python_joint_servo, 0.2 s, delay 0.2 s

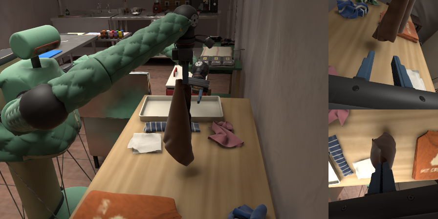R joints 124 44 -97 90 114 -106 45, 777 -266 401, 0 0 -100, 4 -100 0, 2. L joints 109 36 -109 93 -9 46 -70, 810 -40 217, -16 -91 -38, -98 11 16, 34. Torso joints 505. Base. Camera 799 -1164 746, -10 88 -46, 99 9 -4
right.servo_j([2.161, 0.769, -1.695, 1.562, 1.989, -1.855, 0.783])
right.gripper.move(0.002)
left.servo_j([1.895, 0.620, -1.902, 1.622, -0.151, 0.810, -1.230])
left.gripper.move(0.034)
torso.move(0.505)
base.move(0.000, 0.000, 0.000)

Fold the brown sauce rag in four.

right.servo_j([2.175, 0.757, -1.699, 1.547, 2.001, -1.862, 0.564])
right.gripper.move(0.000)
left.servo_j([1.935, 0.590, -1.931, 1.634, -0.157, 0.794, -1.230])
